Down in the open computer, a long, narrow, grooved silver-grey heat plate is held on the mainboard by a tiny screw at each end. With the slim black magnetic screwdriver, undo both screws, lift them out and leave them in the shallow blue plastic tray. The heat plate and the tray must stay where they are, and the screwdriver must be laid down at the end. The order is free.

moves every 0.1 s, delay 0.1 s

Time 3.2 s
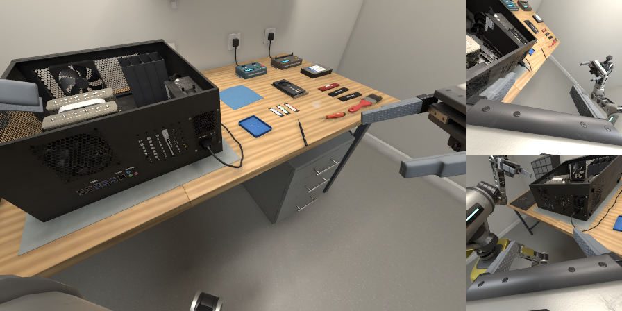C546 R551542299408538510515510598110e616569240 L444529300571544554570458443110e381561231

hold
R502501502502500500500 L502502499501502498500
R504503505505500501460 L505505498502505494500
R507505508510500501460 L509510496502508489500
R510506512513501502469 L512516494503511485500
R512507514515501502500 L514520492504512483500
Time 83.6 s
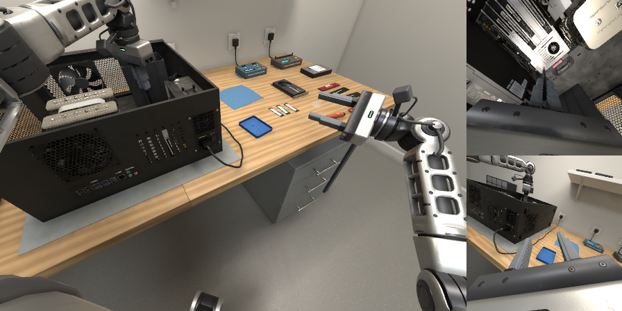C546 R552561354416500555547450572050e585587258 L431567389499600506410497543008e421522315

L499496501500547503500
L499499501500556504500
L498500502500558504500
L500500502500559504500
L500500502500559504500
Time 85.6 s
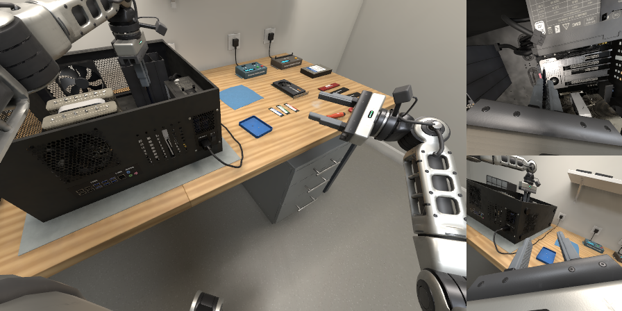C546 R552561354416500555547449572050e585587258 L433565390499600506499506400008e425521316

L499500499500533502500
L500500500500518501500
L501500500500506501500
hold
L499500500500500500500
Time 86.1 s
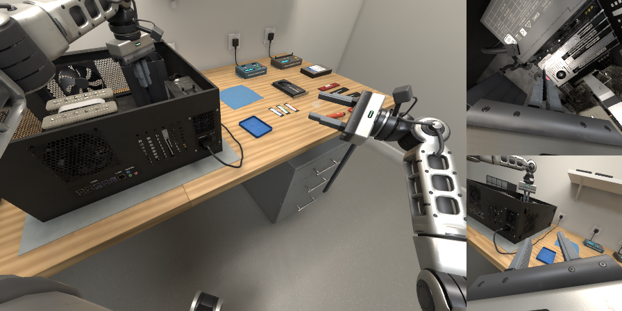C546 R552561354416500555547449572050e585587258 L433565390499600506458505410008e424522316

hold
hold
hold
L501503499
L501507499
L500507500
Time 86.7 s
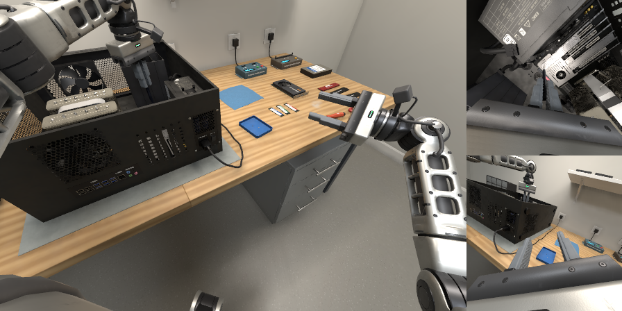C546 R552561354416500555547449572050e585587258 L433566390499600506458505410008e423522316

L500505500500496500500
L500503501500476499500
L500503502500455497500
L500503503500445496500
L500503502500444497500
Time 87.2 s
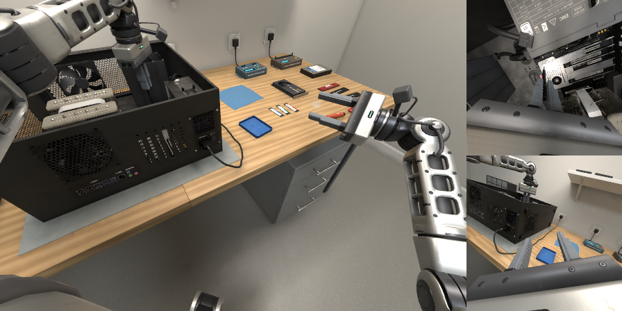C546 R551561354416500555547449572050e585587258 L433568390499600506502506400008e423523316

L499503502500443497500
L498503502501443496500
L498503502500443497500
L498503502500443497500
L498503501500443497500
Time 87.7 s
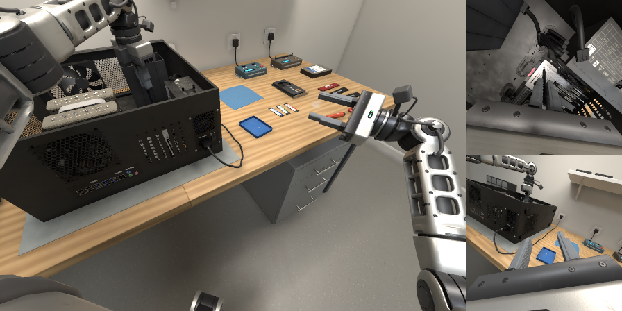C546 R552561354417500555548449572050e585588258 L432567391499600506589503454008e426523317

L497503500501443497500
L497503500500443497500
L497503500500443497500
L498503499500443497500
L498503499500442497500
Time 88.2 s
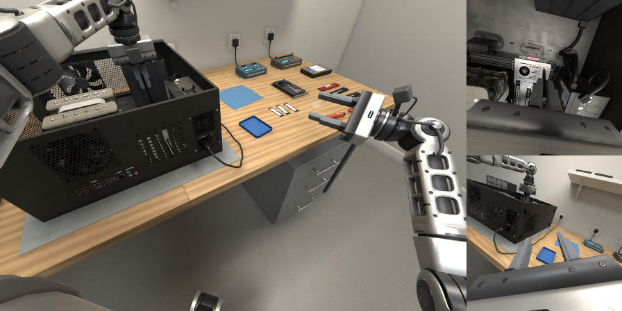C546 R551561354416500555548449572050e585587258 L431567391499600506583497556008e425523317

L498503498500443497500
L499503498500443497500
L499503498500443497500
L500503498500443497500
L500503498500443496500e496497499
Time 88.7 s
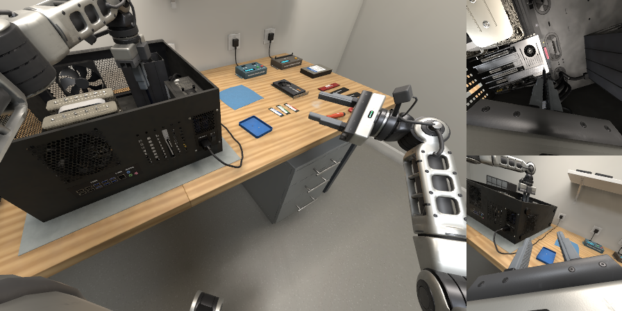C546 R552561354416500555547449572050e585587258 L431567390499600507490493599008e423523316

L500503498499447496500
L500503499499466498500
hold
L500503499
hold
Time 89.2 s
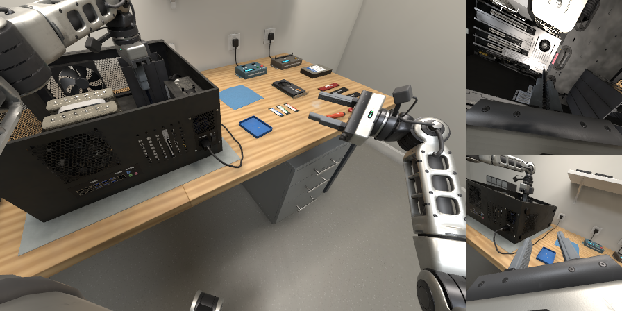C546 R552561354416500555548449572050e585587258 L431568390499600506434495575008e422522315

hold
L500498499
L500493499499504500500
L500492500500525501500
L499496501500547503500
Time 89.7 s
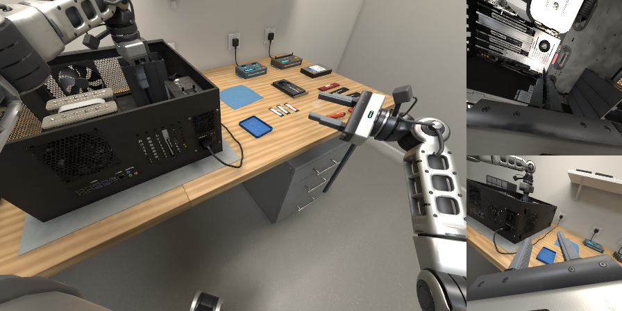C546 R552561354416500555547450572050e585587258 L431566389499600506440495580008e422522315

L499499502500556504500
L500500503500558504500
L500500502500559504500
L500500502499559504500
L501500502499559504500
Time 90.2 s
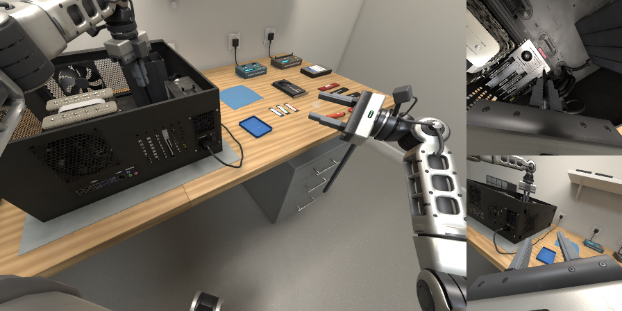C546 R552561354416500555547449572050e585587258 L431565390499600506542495591008e424521316

L502500502500558503500
L502500501500558503500
L502500501500559504500
L502500500500559504500
L502500500499559503500
